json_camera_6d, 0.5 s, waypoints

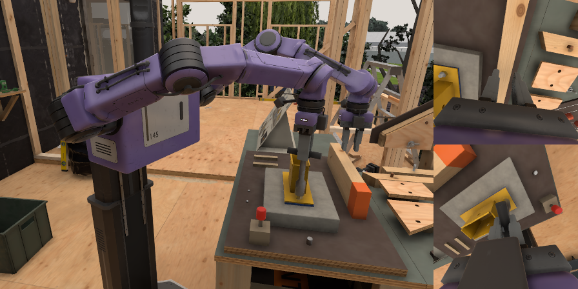R 239 27 795, -1 94 34, -51 29 -81, 17. L 452 8 988, -1 94 33, 98 7 -16, 27. Base. Camera 504, 1 -94 -34
{"right": {"position": [0.239, 0.027, 0.795], "rotation": [0.863, 0.181, -0.472, -0.505, 0.289, -0.813], "gripper": 0.017}, "left": {"position": [0.452, 0.008, 0.988], "rotation": [0.176, -0.327, 0.929, 0.984, 0.070, -0.162], "gripper": 0.027}, "base": [0.000, 0.000, 0.000]}

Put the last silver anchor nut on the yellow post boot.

{"right": {"position": [0.238, 0.025, 0.795], "rotation": [0.778, -0.201, 0.595, 0.628, 0.267, -0.731], "gripper": 0.000}, "left": {"position": [0.452, 0.008, 0.988], "rotation": [0.176, -0.327, 0.929, 0.984, 0.070, -0.162], "gripper": 0.027}, "base": [0.000, 0.000, 0.000]}
